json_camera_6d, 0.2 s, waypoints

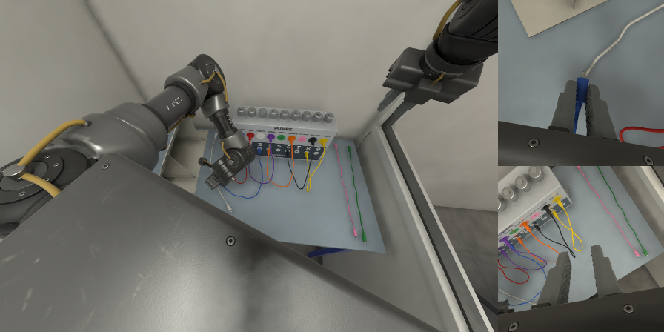R 330 -136 384, 16 24 96, 88 41 -25, 25. L -152 66 751, -35 27 90, 65 -63 44, 13. Base. Head 28 58. Camera 1608, 0 -53 -85
{"right": {"position": [0.330, -0.136, 0.384], "rotation": [0.447, -0.883, 0.146, 0.881, 0.405, -0.245], "gripper": 0.025}, "left": {"position": [-0.152, 0.066, 0.751], "rotation": [-0.680, -0.732, -0.044, 0.645, -0.626, 0.437], "gripper": 0.013}, "base": [0.000, 0.000, 0.000], "head": [0.489, 1.018]}

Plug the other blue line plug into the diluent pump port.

{"right": {"position": [0.331, -0.136, 0.385], "rotation": [0.444, -0.885, 0.139, 0.882, 0.404, -0.244], "gripper": 0.025}, "left": {"position": [-0.111, -0.032, 0.760], "rotation": [-0.337, -0.940, 0.048, 0.926, -0.322, 0.198], "gripper": 0.007}, "base": [0.000, 0.000, 0.000], "head": [0.489, 1.015]}
